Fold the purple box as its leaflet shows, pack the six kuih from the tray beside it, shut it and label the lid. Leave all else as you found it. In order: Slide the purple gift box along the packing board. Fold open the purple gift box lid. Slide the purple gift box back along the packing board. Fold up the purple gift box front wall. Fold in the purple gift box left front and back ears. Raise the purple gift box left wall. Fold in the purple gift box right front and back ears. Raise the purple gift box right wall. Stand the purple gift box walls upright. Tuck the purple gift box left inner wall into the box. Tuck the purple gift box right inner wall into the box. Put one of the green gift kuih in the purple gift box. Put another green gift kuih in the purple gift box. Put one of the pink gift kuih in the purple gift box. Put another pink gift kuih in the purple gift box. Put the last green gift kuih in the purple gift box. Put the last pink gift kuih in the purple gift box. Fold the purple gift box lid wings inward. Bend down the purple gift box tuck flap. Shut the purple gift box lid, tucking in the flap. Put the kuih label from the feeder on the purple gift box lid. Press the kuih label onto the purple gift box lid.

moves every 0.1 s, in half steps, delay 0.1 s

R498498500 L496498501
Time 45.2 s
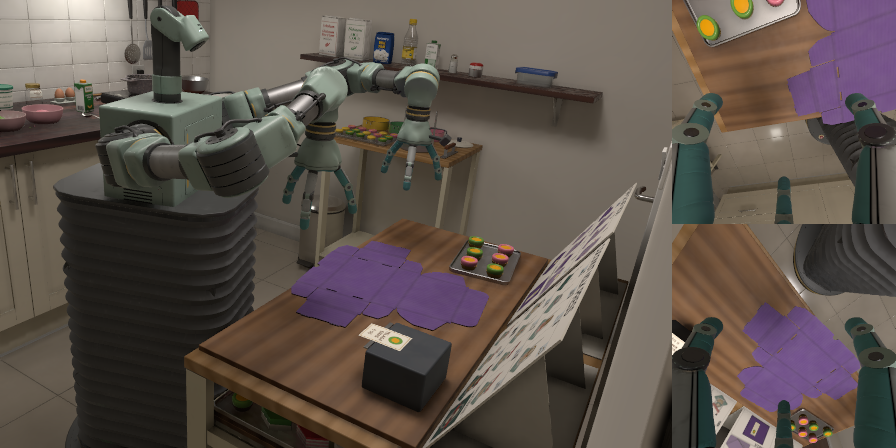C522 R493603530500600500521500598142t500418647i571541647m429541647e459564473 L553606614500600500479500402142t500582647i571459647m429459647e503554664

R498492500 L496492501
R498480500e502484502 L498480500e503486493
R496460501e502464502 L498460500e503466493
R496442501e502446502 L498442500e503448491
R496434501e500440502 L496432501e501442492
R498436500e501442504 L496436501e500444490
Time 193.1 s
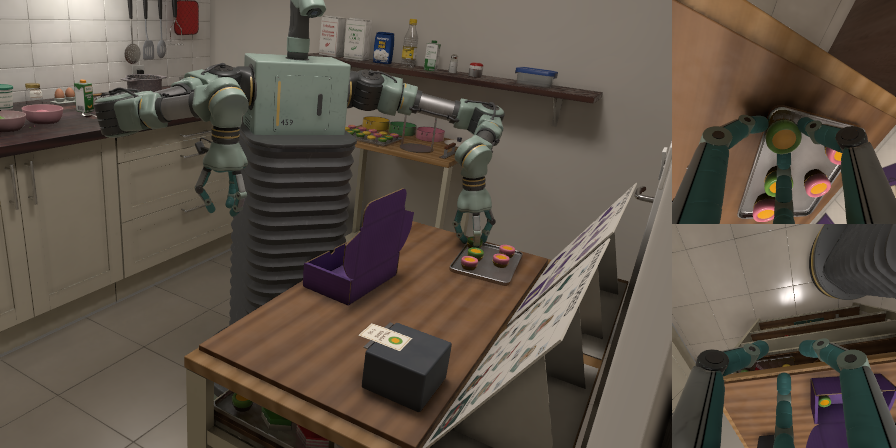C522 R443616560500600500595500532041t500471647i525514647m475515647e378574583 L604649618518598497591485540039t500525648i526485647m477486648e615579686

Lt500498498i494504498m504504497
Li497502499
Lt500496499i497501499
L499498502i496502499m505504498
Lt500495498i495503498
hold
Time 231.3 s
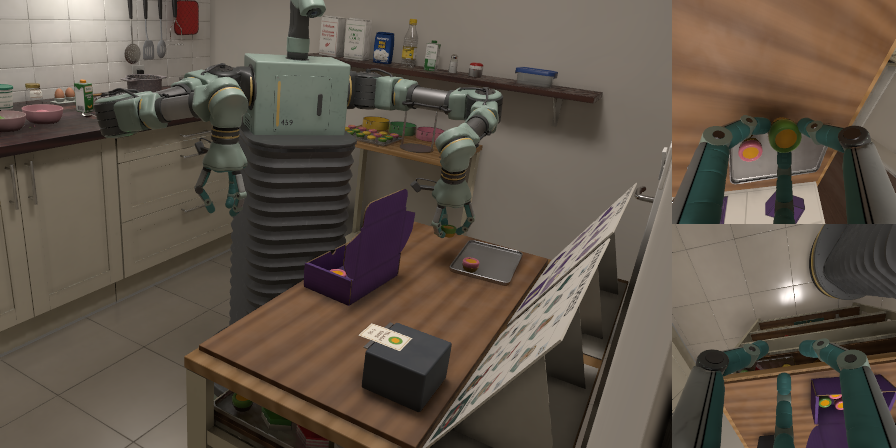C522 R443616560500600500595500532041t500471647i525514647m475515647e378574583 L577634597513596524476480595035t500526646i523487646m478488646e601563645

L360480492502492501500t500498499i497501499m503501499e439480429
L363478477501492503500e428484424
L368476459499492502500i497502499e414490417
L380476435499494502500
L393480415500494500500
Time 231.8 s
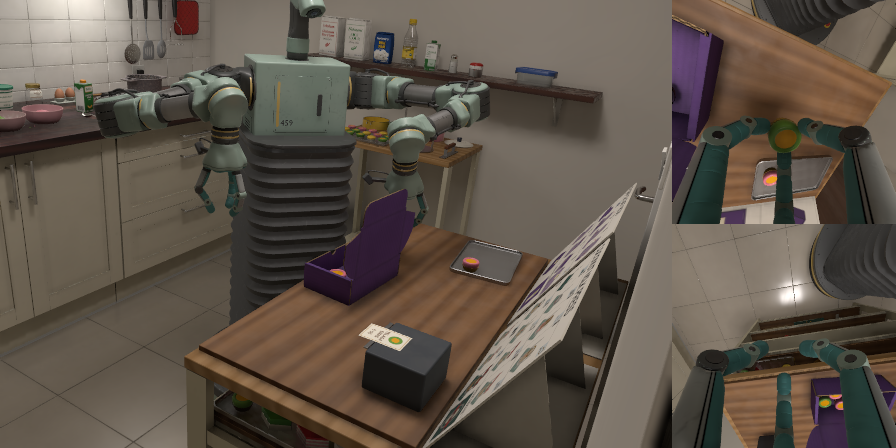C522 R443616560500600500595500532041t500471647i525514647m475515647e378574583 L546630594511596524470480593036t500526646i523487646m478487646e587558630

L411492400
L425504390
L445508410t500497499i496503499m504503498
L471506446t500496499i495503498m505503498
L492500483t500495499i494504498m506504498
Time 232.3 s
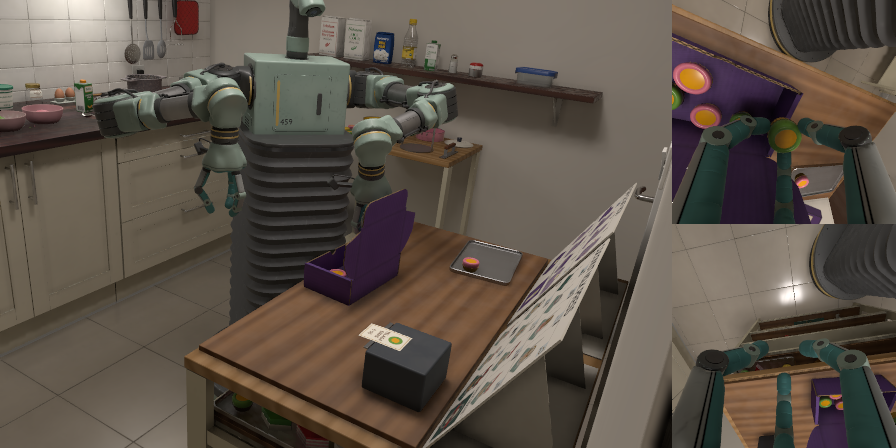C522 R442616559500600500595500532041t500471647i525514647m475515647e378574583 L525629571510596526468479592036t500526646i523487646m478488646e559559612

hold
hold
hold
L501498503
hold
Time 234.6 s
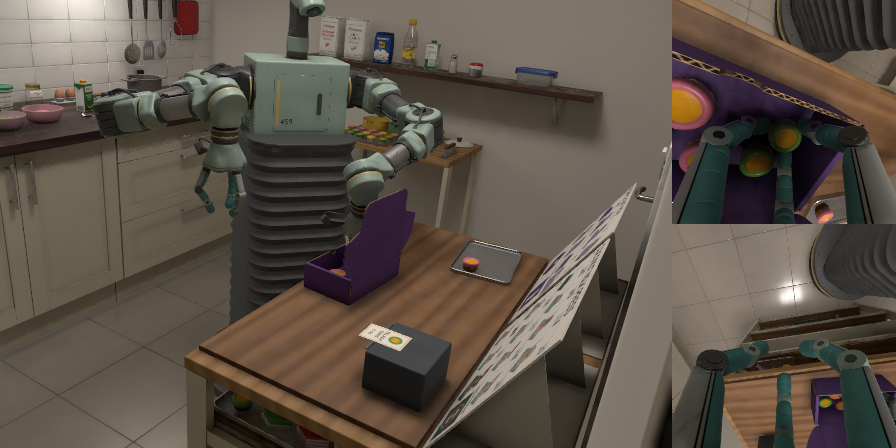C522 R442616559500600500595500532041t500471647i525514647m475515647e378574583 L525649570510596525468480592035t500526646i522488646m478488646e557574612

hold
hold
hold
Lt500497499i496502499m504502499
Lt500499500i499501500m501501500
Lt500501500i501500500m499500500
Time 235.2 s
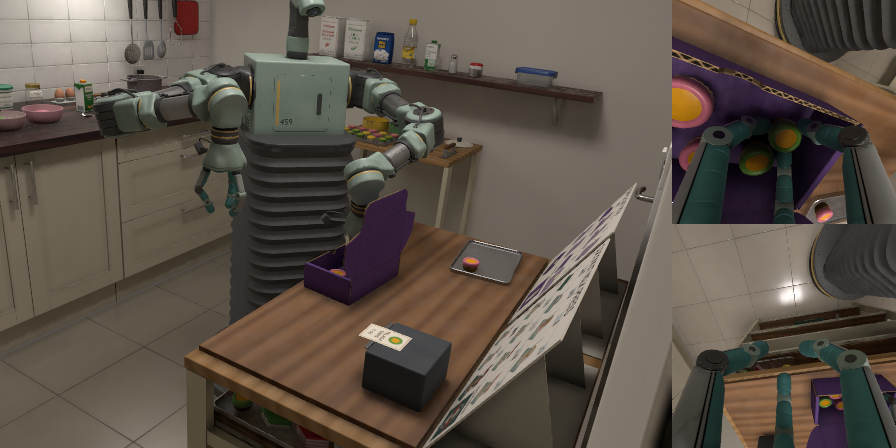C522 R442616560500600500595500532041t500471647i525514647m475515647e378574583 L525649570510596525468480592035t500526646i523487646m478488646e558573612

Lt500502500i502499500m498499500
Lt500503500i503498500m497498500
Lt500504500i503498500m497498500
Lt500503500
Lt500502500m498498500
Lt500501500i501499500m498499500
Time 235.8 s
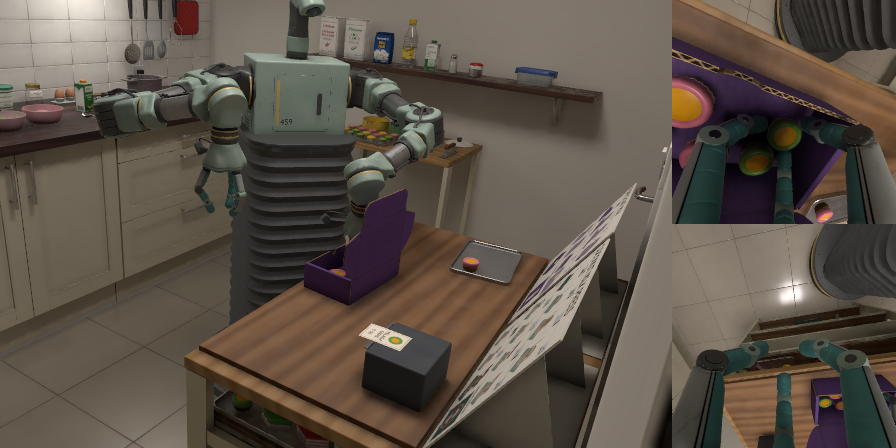C522 R442616560500600500595500532041t500471647i525514647m475515647e378574583 L525649570510596525468480592046t500531646i527485646m473485647e557573612

Lt500501500i501499500m498499500
L501494503
L499478504
L499456504
L502422504
L505398511
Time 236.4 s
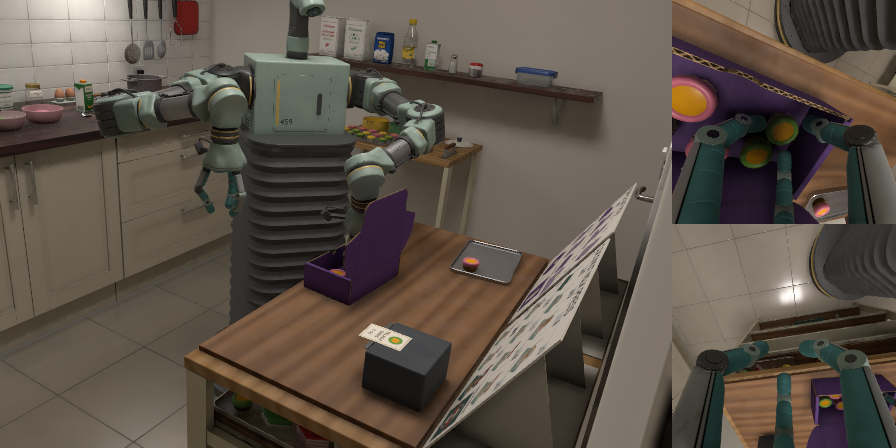C522 R442616559500600500595500532041t500471647i525514647m475515647e378574583 L525645570510596525468480592048t500532646i528484646m472484647e558571612

L522396539496502502500
L542418577495506504500e591444548
L573454610488514507500e634476577
L595486623483520510500e655504606
L619508610478526514500e660528628
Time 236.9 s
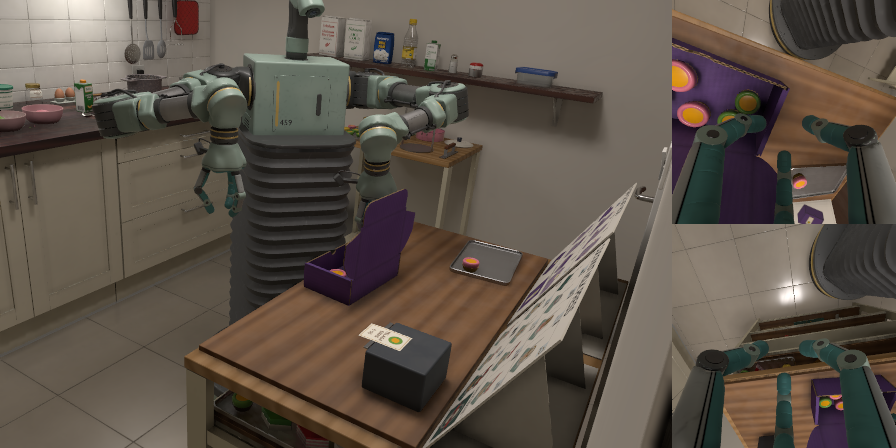C522 R442616560500600500595500532041t500471647i525514647m475515647e378574583 L535628585509598518475485596048t500532646i528484646m472484647e580558624

L637518584477526516500e646550641
L650518539475528515500
L657514501477526513500
L659514473478524511500
L658514460482520509500
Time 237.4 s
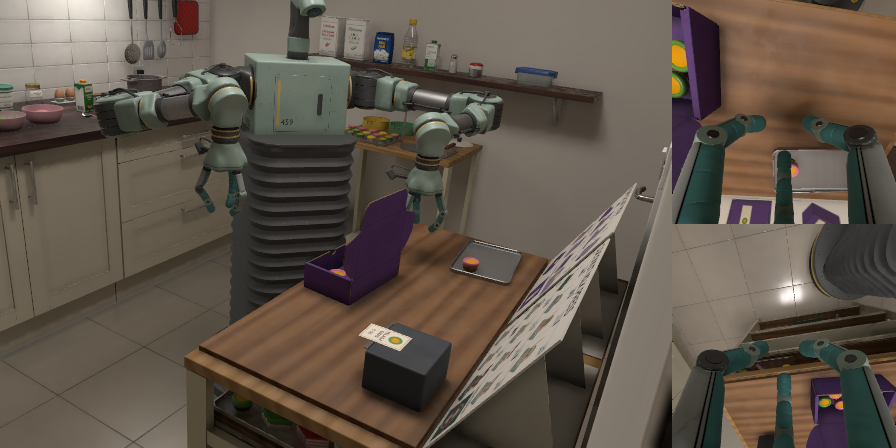C522 R443616560500600500595500531041t500471647i525514647m475515647e378574583 L563632593500600500494500600048t500532646i528484646m472484647e603567648

L655516453488514504500
L645518454494508501500
L599514468
L547506484
hold
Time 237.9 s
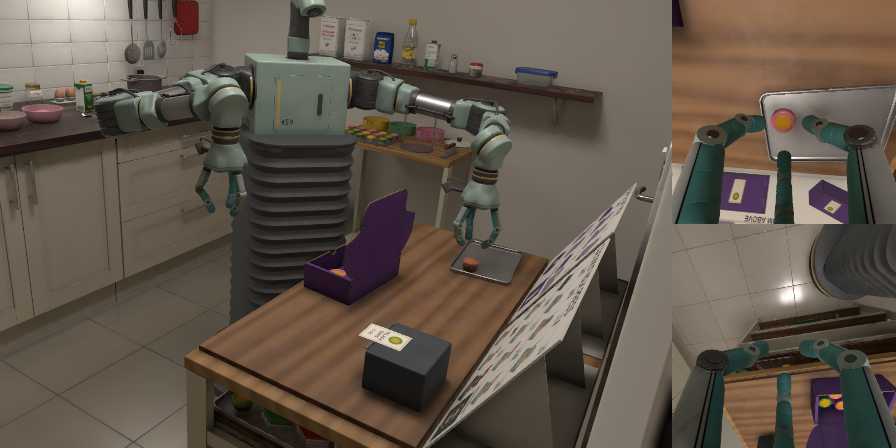C522 R443616560500600500595500532041t500471647i525514647m475515647e378574583 L593636584496600494501506600048t500532646i528484646m472484647e607574657

hold
L496496502
hold
hold
L497498501
L496498499
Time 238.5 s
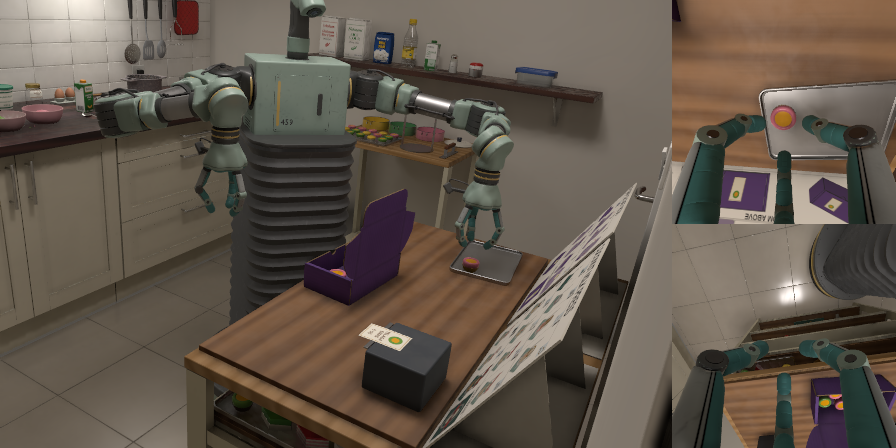C522 R443616560500600500595500532041t500471647i525514647m475515647e378574583 L593636583497600494502506600048t500532646i528484646m472484647e607574657

hold
hold
hold
L498514496t500505500i504498500m496498500
L498534492i504497500
L498554492m497498500
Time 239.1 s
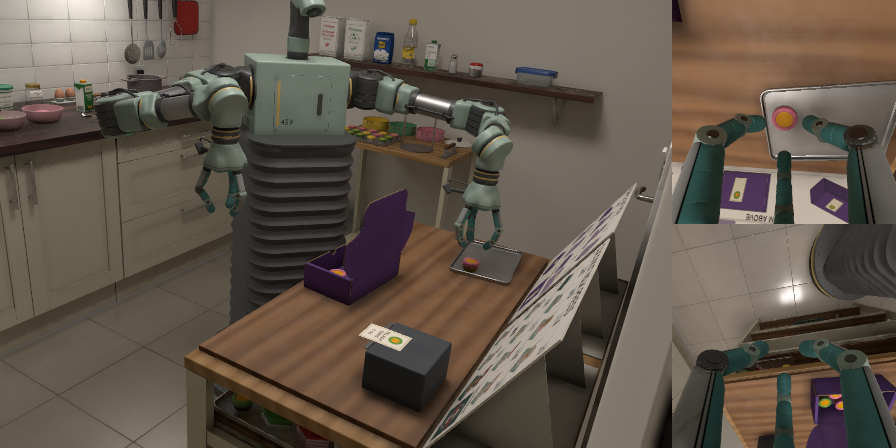C522 R443616560500600500595500532041t500471647i525514647m475515647e378574583 L593636583497600494502506600050t500533646i528484646m471484647e607574656

L498562496
L497554501
L499542502
L499522502
L499508502
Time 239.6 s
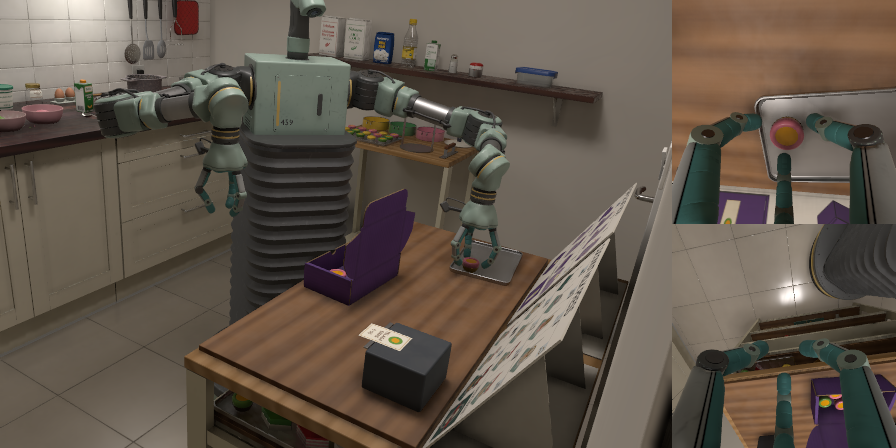C522 R443616560500600500595500532041t500471647i525514647m475515647e378574583 L592649581497600494502506600057t500537646i531481646m468482647e605581655

hold
hold
Lt500496500i497502500m504502500
Lt500488500i490506500m511506500
Lm511506500
Lt500488500i490506500m511506500
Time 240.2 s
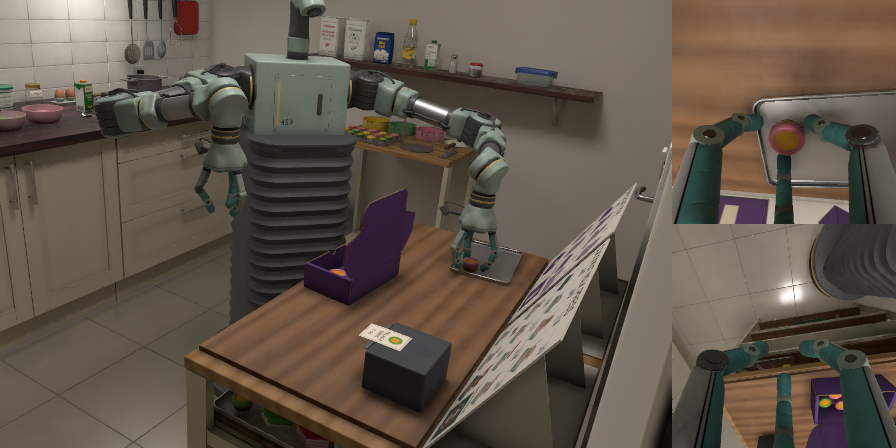C522 R443616560500600500595500532041t500471647i525514647m475515647e378574583 L592649581497600494502506600049t500532647i528483646m472484647e605581655

Lt500499500i500501500m502502499
Lt500497498i496503498m505504497
hold
Lt500493498i493503498m507504498
Lm507504498
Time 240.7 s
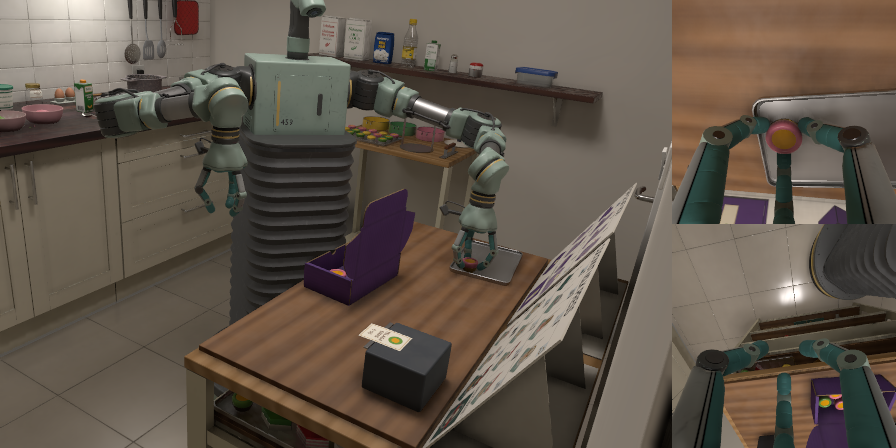C522 R443616560500600500595500532041t500471647i525514647m475515647e378574583 L592649581497600494502506600037t500527646i523487646m477487647e605581655

hold
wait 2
L499496502
L499490502
L499478502
L498454503
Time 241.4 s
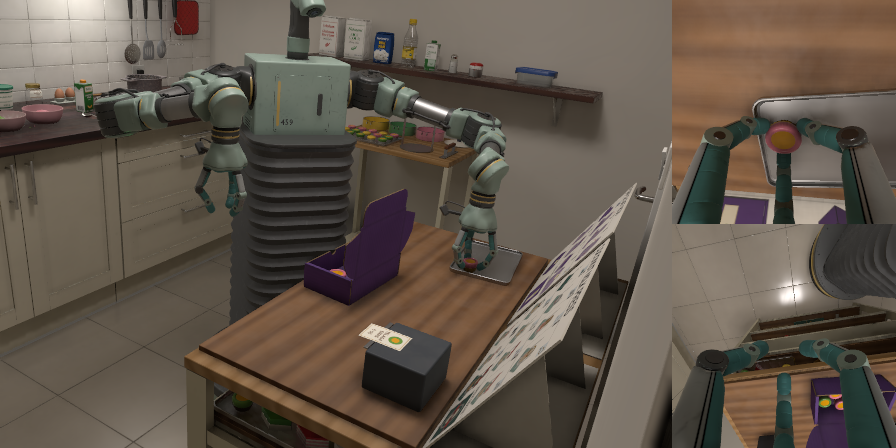C522 R443616560500600500595500532041t500471647i525514647m475515647e378574583 L592649581497600494502506600035t500525647i522487646m478487647e605581655

L491434506
L462428517
L424442533
L392462545500502500500
L377474552500504500500
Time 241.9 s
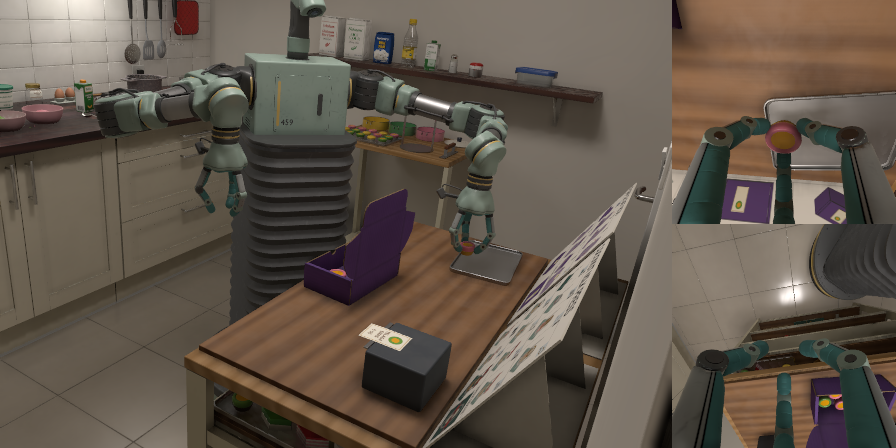C522 R443616560500600500595500532041t500471647i525514647m475515647e378574583 L587638584497600494502506600035t500525646i522487646m478487647e607575656

L373480551i494504497
L372480546502506501500t500495498i493505497m507505497
L368476534502506501500t500494498i492505497m508505497
L368472519502508501500t500495498i494504498
L370470491500508500500i495503498m506503497
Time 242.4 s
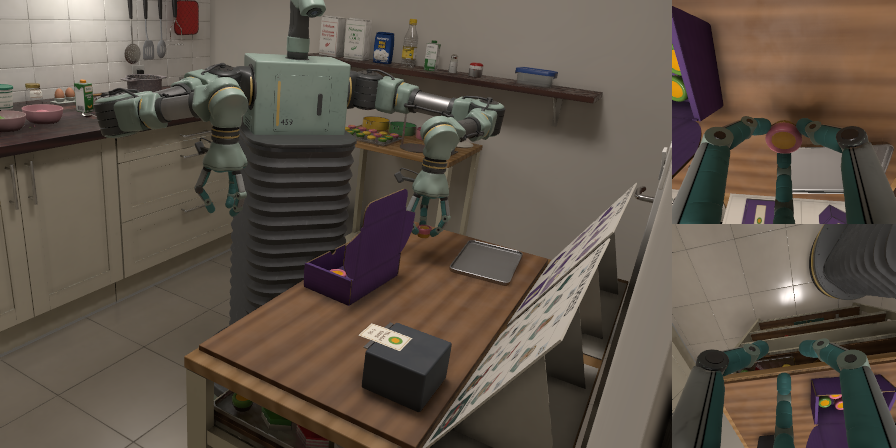C522 R443616560500600500595500532041t500471647i525514647m475515647e378574583 L557633594497600494505506600034t500525646i522487646m478488647e604570650

L378472463500508500500m506503498
L388478433499506502500
L399484414501506503500
L412490399e404504406
L418494393500504500500e397512413
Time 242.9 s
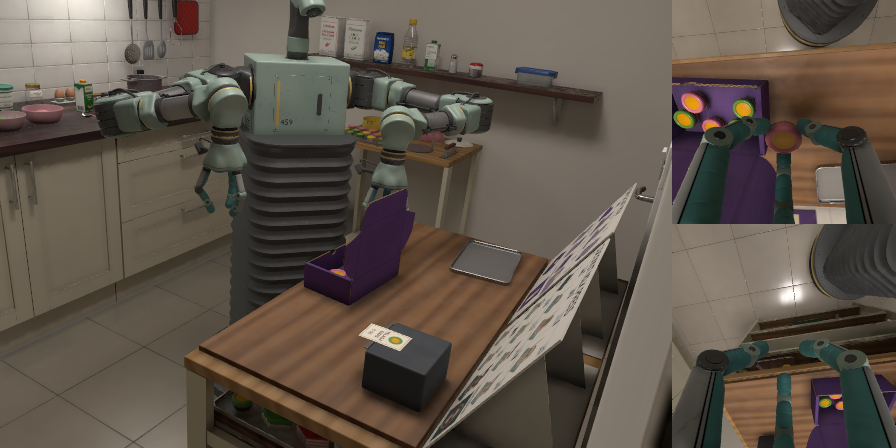C522 R442616559500600500595500532041t500471647i525514647m475515647e378574583 L532628583496600494510506599034t500525646i522487646m478487647e586566629

L419502399
L419506413i494504497m507505497
L442508443t500494498i493504497
Li492505497m508505497
hold
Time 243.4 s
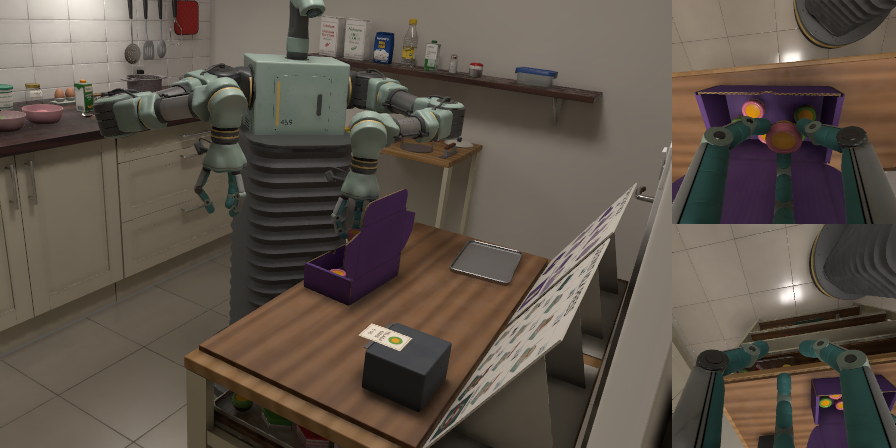C522 R442616559500600500595500532041t500471647i525514647m475515647e378574583 L515629564497600495512505599034t500525646i522487646m478488647e568568616

Lt500496499i495503499m506504498
hold
hold
Lt500495498i495503498
hold
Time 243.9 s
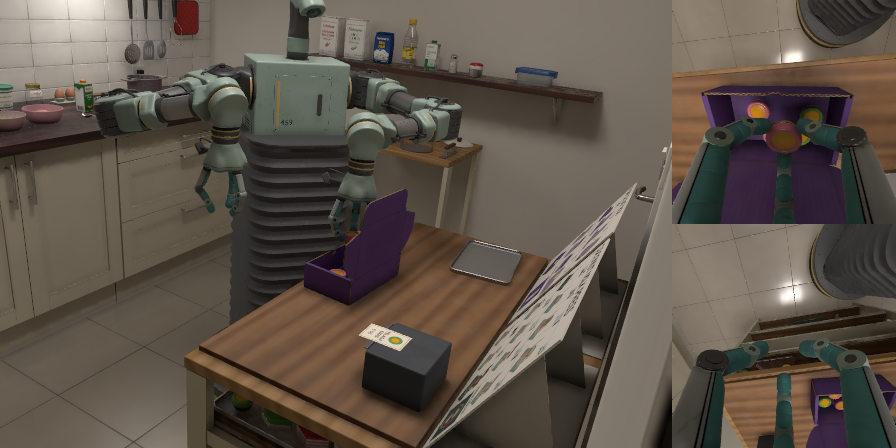C522 R443616560500600500595500532041t500471647i525514647m475515647e378574583 L516630563496600494512506599034t500525647i522487646m478488647e568568616

hold
hold
L502530504
L502564504
L501592506
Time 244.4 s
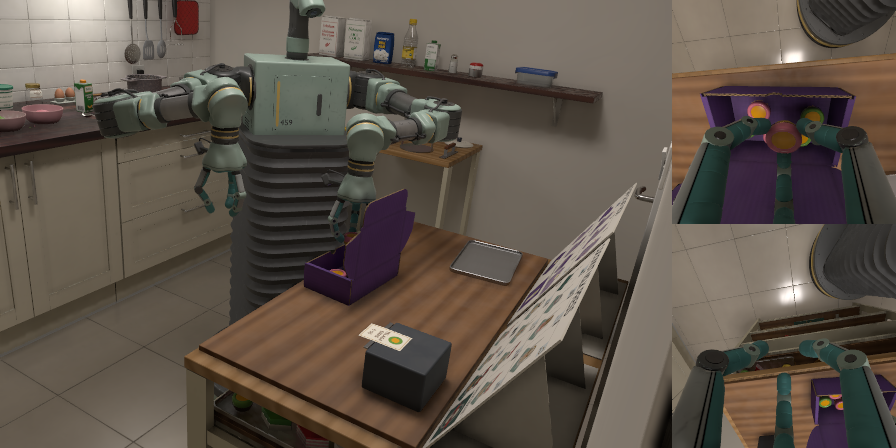C522 R442616560500600500595500532041t500471647i525514647m475515647e378574583 L515632564496600494512506599034t500525646i522487646m478488647e568569616

L501592503
L501572503
L501548503
L501522503
hold
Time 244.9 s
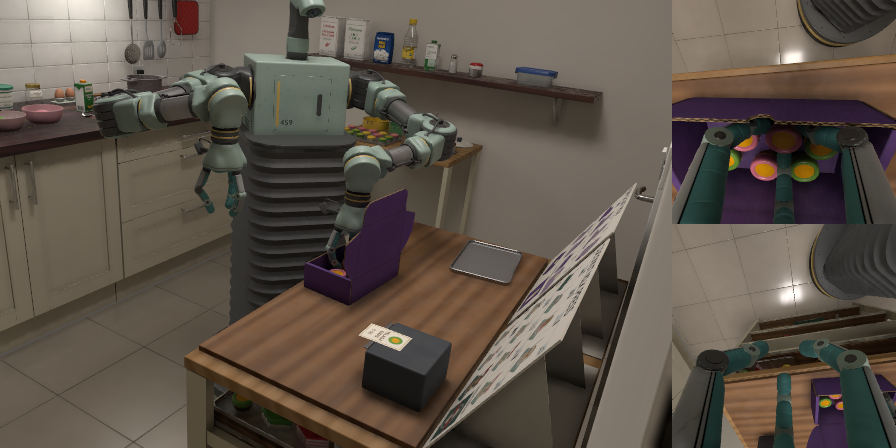C522 R442616560500600500595500532041t500471647i525514647m475515647e378574583 L515649564496600495512506599034t500525646i522487646m478488647e567582617

hold
hold
R545482480502476501500t500498500i501501500m499500500 Lt500497499i496502499m504502499
R590464457503452499500 Lt500499500i499501500m501501500
R629450438504432501500 Lt500501500i501500500m499500500
R632450438504432501500e650470450 L505496503t500502500i502499500m498499500
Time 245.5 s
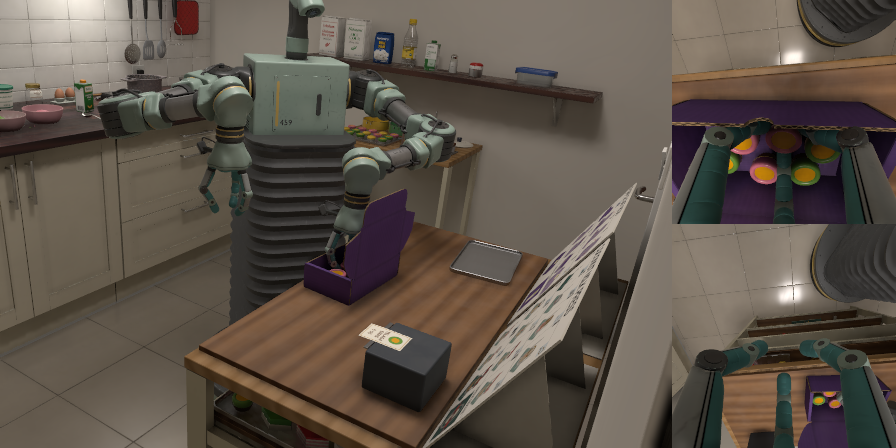C522 R451613555500600501588499547043t500470647i526515647m474515647e391572577 L515649564496600494512506599035t500526647i522487647m478487647e567582617

R610458449502442501500e625466466 L503480502t500503500i503498500m497498500
R578468464500458500500e591468480 L501458503t500503500
R541480482498476499500 L498426503m498498500
L500404507
L513384521
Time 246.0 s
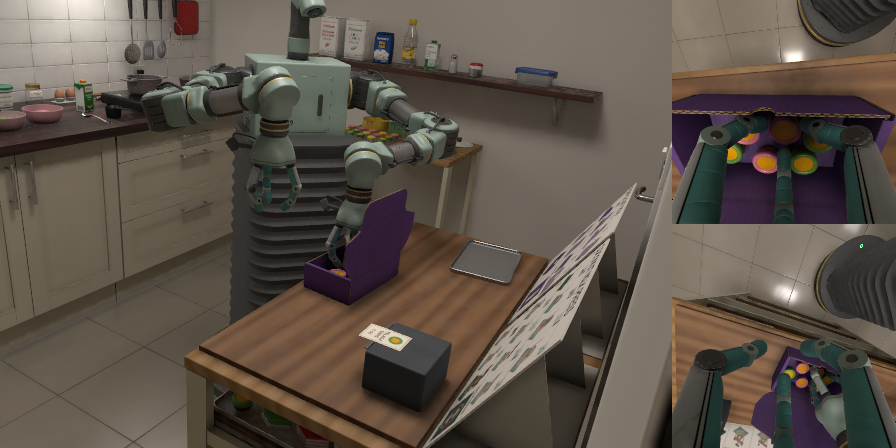C522 R470606545499600503567498574044t500470647i526515647m474515647e409566573 L516644564496600494512506599043t500529647i525485647m475485647e567578617

L526382540500504500500
L544406566500514500500m500500499
L558442585501528498500e574470551
L563472592505546496500t500501500e572500551
R502496504 L561484588506560495500
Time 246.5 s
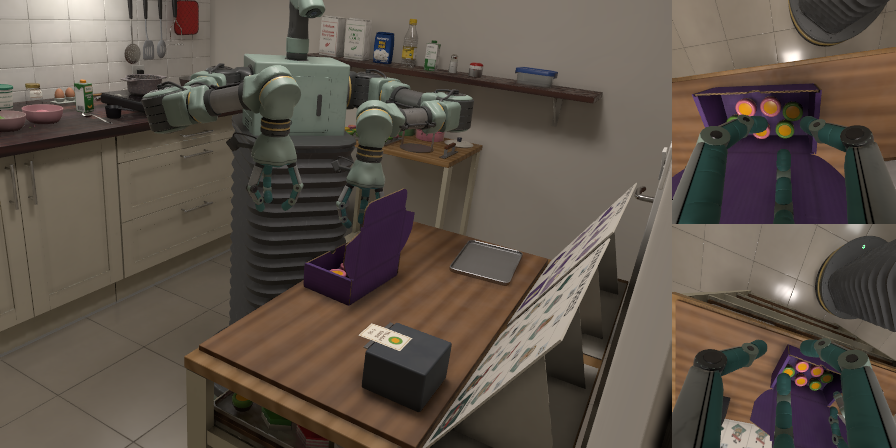C522 R470606545499600503566498575044t500470647i526515647m474515647e409566573 L523622575496600494522507597043t500530647i526485647m474485646e581563625

L557484580506570495500
L554488578505572496500
L555486576505572496500
L558482571504572498500
L565476554504572498500
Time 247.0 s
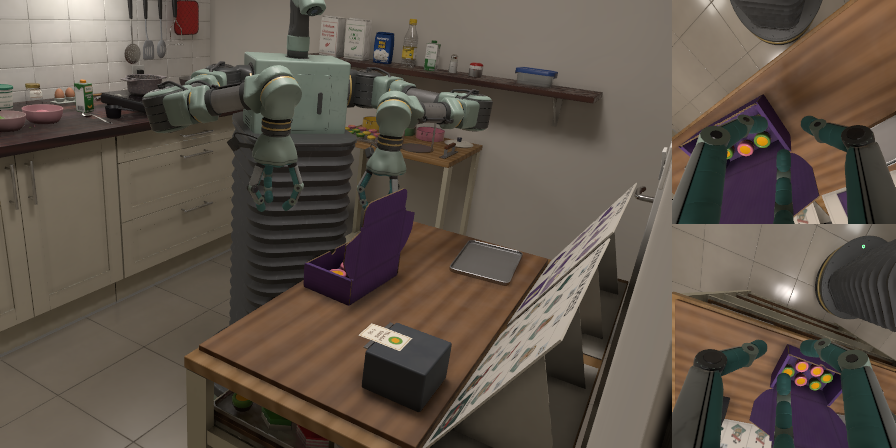C522 R470606545499600503567498575044t500470647i526515647m474515647e409566573 L535620590498600499563502577044t500530647i526485647m474485646e592564634

L572470532503572499500
L577464504503572499500e528512536
R499498502 L577462483503572499500
L575462471503574499500
L572460465500574500500
